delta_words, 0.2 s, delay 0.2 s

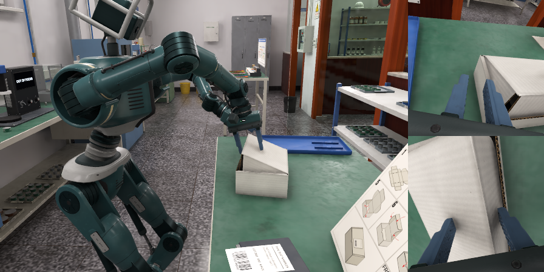R 153 356 1001, 24 97 -4, -95 25 21, 60. L 185 336 1181, 79 42 -45, -48 -4 -88, 22. Base. Camera 478, -1 30 96, 100 2 0

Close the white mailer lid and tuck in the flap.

R left 15 down 19 away 2 tipaway 2 tipleft 12 close 2 L right 0 B500500500
